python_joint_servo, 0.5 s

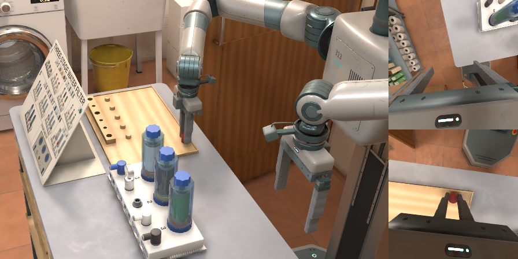R joints 84 60 -105 124 -104 75 63, 474 -312 30, 0 0 -100, -5 100 0, 27. L joints -24 130 27 122 -59 70 -136, 468 352 307, 0 0 -100, 0 -100 0, 128. Torso joints 760. Base. Camera 1021 1113 1110, -31 -76 -57, -94 34 6
right.servo_j([1.470, 1.048, -1.829, 2.158, -1.810, 1.309, 1.098])
right.gripper.move(0.027)
left.servo_j([-0.418, 2.271, 0.480, 2.126, -1.034, 1.219, -2.369])
left.gripper.move(0.128)
torso.move(0.760)
base.move(0.000, 0.000, 0.000)

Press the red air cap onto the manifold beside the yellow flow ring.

right.servo_j([1.584, 0.913, -1.770, 1.915, -1.627, 1.386, 0.956])
right.gripper.move(0.000)
left.servo_j([-0.418, 2.273, 0.481, 2.122, -1.031, 1.222, -2.371])
torso.move(0.759)
